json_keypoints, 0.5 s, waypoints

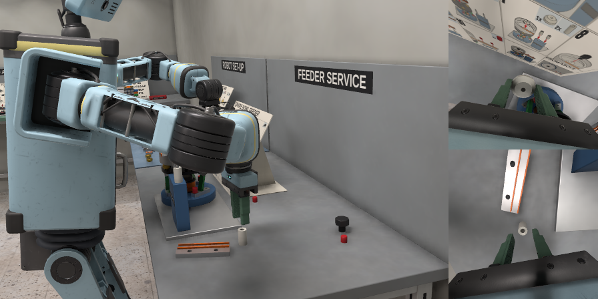R 359 -225 75, -1 0 -100, -15 99 0, 37. L 397 221 140, -1 0 -100, 15 -99 0, 46. Base. Camera 101 -1165 494, 23 94 -24, 97 -25 -6
{"right": {"points": [360.0, -224.8, 195.5, 363.4, -253.4, 75.5, 354.5, -196.6, 75.5]}, "left": {"points": [397.4, 221.0, 260.4, 401.6, 188.3, 140.4, 392.0, 253.5, 140.4]}, "base": [0.0, 0.0, 0.000]}

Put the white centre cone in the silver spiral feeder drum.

{"right": {"points": [359.9, -224.8, 195.7, 363.3, -253.4, 75.7, 354.5, -196.6, 75.7]}, "left": {"points": [377.0, 159.8, 341.4, 381.1, 132.1, 221.4, 372.4, 187.3, 221.4]}}
